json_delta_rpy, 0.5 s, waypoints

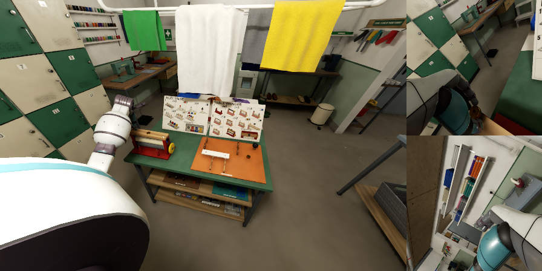R 396 -562 411, 91 39 15, 39 -92 3, 119, tips 21 -14 152, 30 130 154, 6 130 155. L 463 930 194, 1 -1 -100, -19 -98 1, 31, tips 21 -32 153, 30 -84 154, 6 -83 154. Base. Head 37 39. Camera 133 52 749, 62 47 -63, 61 -79 0

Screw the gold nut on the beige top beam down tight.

{"right": {"position": {"x": 0.2, "y": 0.0, "z": -0.2}, "thumb": {"thumb_x": -0.1, "thumb_y": 0.0, "thumb_z": 0.0}}, "left": {"position": {"x": 1.8, "y": 1.3, "z": -2.4}, "rotation": {"roll": 1.0, "pitch": 0.7, "yaw": 25.7}, "grip": 0.05, "thumb": {"thumb_x": 1.0, "thumb_y": -14.6, "thumb_z": -2.9}, "index": {"index_x": 0.0, "index_y": 9.2, "index_z": -1.9}, "middle": {"middle_x": 0.0, "middle_y": 5.9, "middle_z": -1.0}}, "base": {"forward": -0.1, "left": -0.1, "turn_left": 0.0}, "head": {"pan": -0.1, "tilt": 0.0}}
